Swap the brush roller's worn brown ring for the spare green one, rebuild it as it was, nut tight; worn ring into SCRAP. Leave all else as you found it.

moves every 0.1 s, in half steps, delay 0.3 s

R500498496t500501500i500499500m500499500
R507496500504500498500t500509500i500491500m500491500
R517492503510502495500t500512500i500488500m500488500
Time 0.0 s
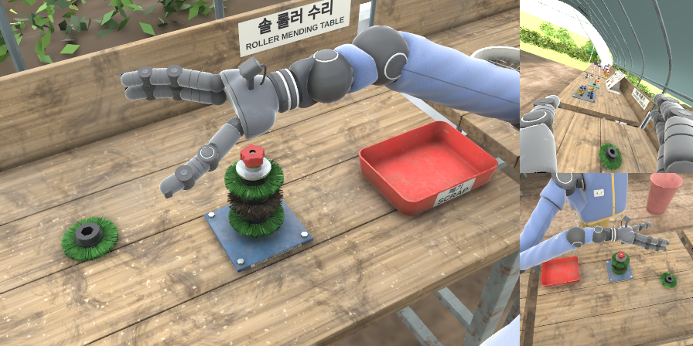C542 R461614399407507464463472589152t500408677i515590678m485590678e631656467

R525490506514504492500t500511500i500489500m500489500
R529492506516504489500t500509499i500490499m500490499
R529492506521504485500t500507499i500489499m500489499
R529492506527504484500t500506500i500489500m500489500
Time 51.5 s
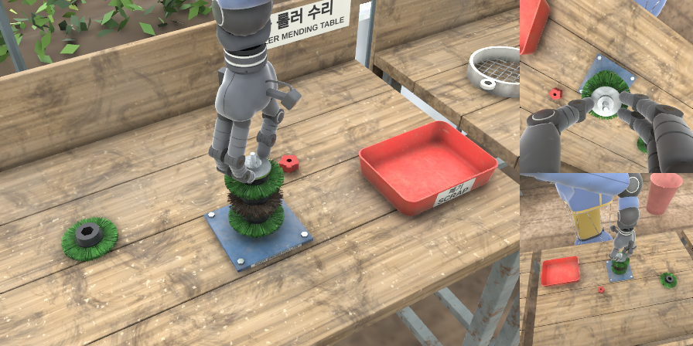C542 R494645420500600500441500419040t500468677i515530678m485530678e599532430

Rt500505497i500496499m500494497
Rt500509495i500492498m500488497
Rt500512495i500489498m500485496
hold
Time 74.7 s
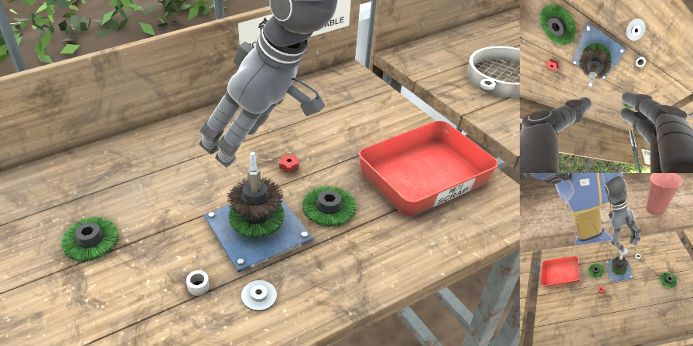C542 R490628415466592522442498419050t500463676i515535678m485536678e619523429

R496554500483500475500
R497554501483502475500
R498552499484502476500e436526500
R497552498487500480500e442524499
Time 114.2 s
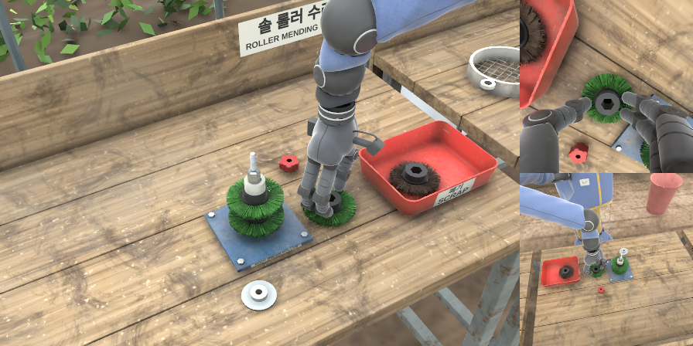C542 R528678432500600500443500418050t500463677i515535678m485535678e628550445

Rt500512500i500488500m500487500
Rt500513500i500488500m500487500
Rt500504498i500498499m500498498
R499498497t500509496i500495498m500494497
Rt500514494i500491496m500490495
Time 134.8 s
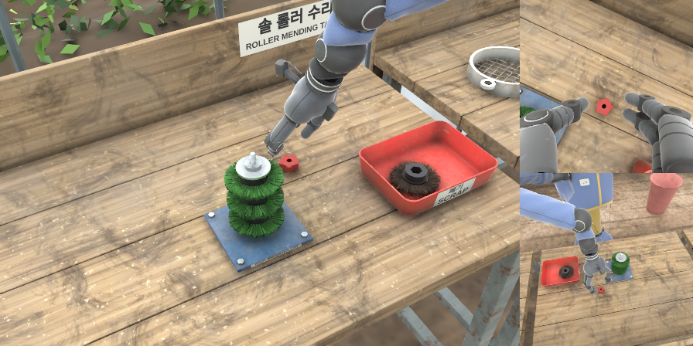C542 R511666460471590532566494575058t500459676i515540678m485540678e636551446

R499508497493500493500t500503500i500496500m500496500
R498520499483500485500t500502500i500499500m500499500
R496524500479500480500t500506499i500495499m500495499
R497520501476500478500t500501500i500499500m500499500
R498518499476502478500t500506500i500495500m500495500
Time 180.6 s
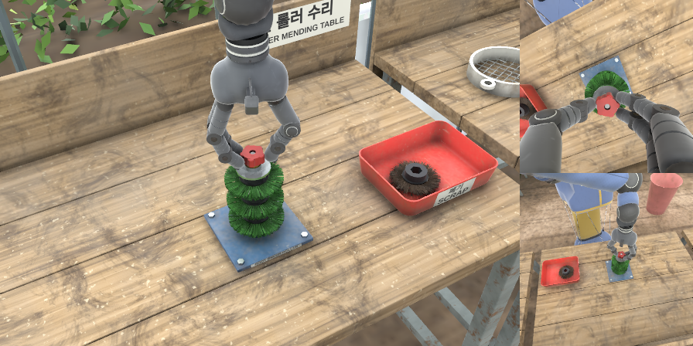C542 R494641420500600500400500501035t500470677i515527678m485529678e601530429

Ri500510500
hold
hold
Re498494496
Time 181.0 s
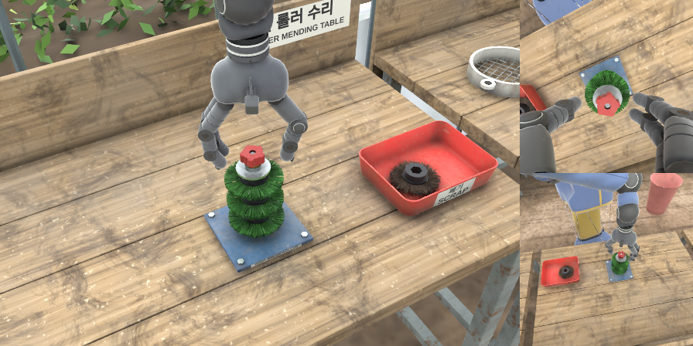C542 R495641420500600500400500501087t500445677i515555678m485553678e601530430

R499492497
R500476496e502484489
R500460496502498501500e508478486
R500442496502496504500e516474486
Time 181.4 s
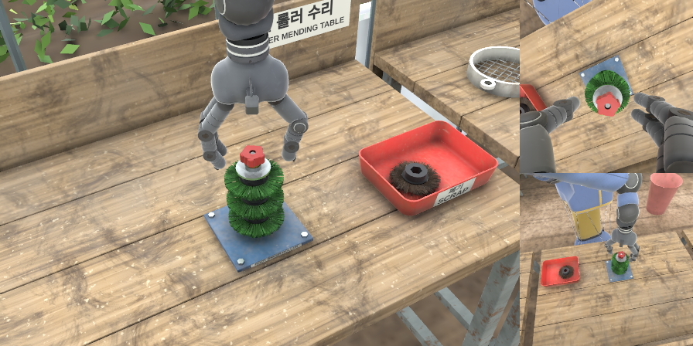C542 R495641420500600500400500501090t500443677i515556678m485555678e601530429

R505434496506490506500
R514430497511480512500
R521434497515474517500
R530440497517472518500
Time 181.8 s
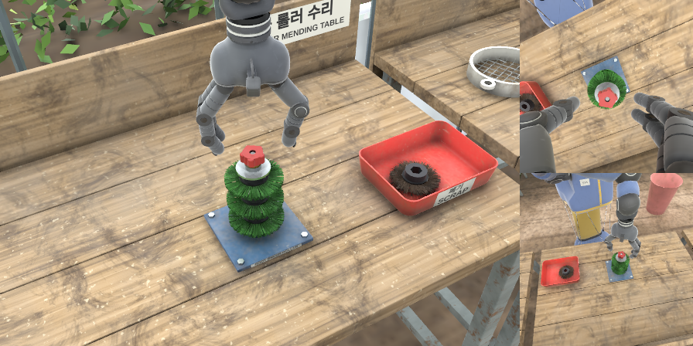C542 R495631420498600501400498498090t500443677i515556678m485555678e603524426

R539450498519472514500e582478497
R545458500520472513500e583480495
R549464497521472511500e585488499
R557470500520474510500e586496502
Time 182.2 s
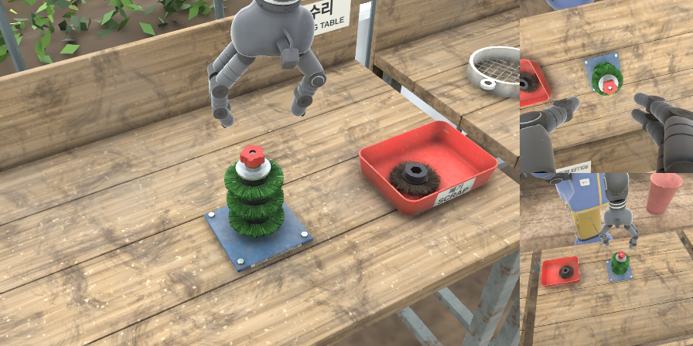C542 R499619420487599510403489481090t500443677i515556678m485555678e618518425

R557474500517478506500
R547478501512486503500
R532486498507492500500
hold
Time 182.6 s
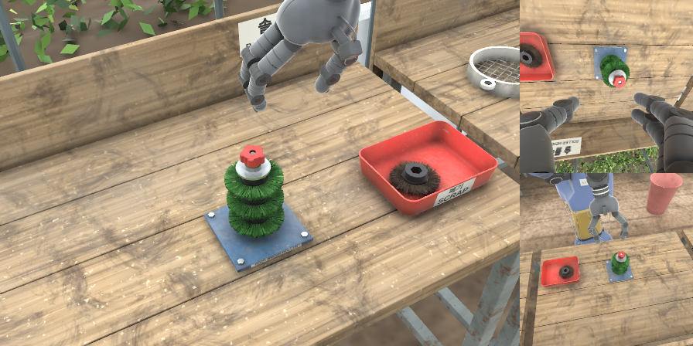C542 R511611421473594522411485456090t500443677i515556678m485555678e637514423

hold
R499498497
hold
hold
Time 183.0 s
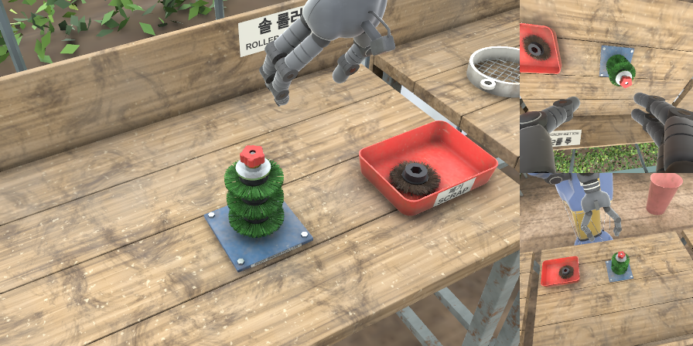C542 R517609421471592525414486451090t500443677i515556678m485555678e646514423

R502496497
hold
R499496497502500501500
hold
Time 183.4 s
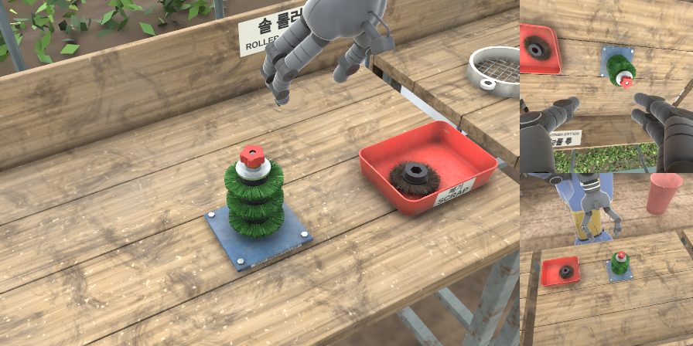C542 R517609421472593525414487451090t500443677i515556678m485555678e646514423

hold
hold
hold
hold
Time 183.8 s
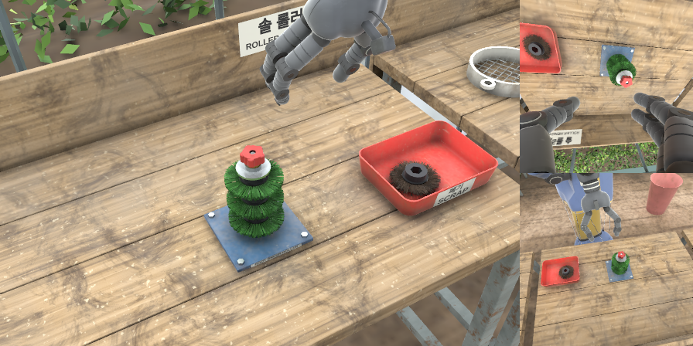C542 R517609422471592525414487451090t500443677i515556678m485555678e646514423

hold
hold
hold
hold
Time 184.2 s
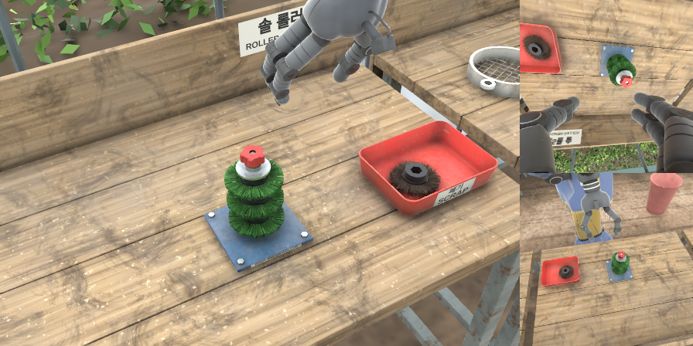C542 R517609422471592525414487451090t500443677i515556678m485555678e646514423

hold
hold
hold
hold
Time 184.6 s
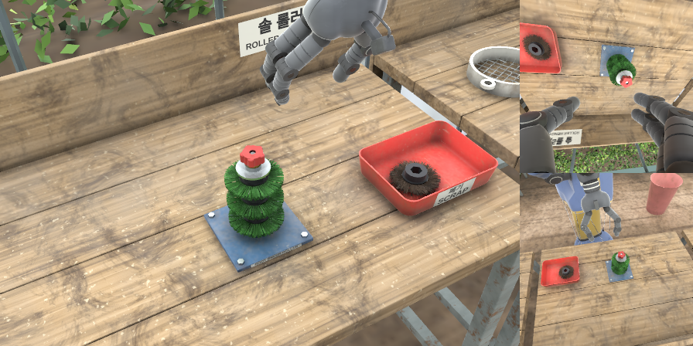C542 R517609422471592525414487451090t500443677i515556678m485555678e646514423

done
